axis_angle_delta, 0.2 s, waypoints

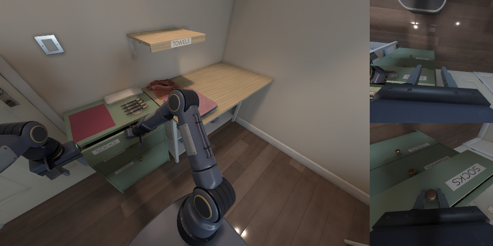R 651 -95 85, 57 41 -71, 1 86 51, 27. L 462 130 271, 14 0 -99, 0 100 0, 50. Base. Head -40 45. Camera 34 -52 724, 54 -45 -71, -64 -77 0

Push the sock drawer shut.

right position: 3.0 -0.1 -0.1; rotation: -0.68 -0.27 -0.68 0.6; gripper: 0.0
left position: 0.1 0.0 -0.1; rotation: 0.50 0.85 -0.18 0.2
base: 0.0 0.0 0.0
